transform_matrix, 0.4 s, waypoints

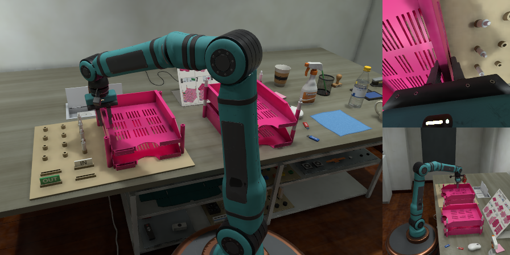R 608 295 98, -1 -7 -100, 11 99 -7, 25. Camera -483 514 734, 75 -41 -52, -46 -89 4
matrix: -0.994 0.113 -0.010 0.608 0.113 0.991 -0.065 0.295 0.003 -0.066 -0.998 0.098; gripper: 0.025

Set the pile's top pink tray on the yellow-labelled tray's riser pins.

matrix: -0.994 0.113 -0.010 0.608 0.113 0.991 -0.068 0.295 0.003 -0.069 -0.998 0.111; gripper: 0.000
